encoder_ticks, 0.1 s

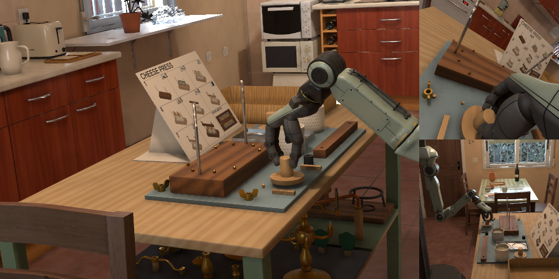R joints 5 0 130 -15 -95 18, 519 -73 76, 0 -1 -100, 87 -49 1, 23, tips 20 35 149, 31 77 150, 8 77 150, -13 51 67. Torso joints 608. Base. Camera 87 1520 574, 36 -90 -25, -93 -35 -8
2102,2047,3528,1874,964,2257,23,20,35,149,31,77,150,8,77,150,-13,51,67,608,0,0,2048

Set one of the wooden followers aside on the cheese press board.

2103,2044,3526,1878,967,2258,9,21,52,144,29,70,148,8,67,146,-13,51,67,608,0,0,2048
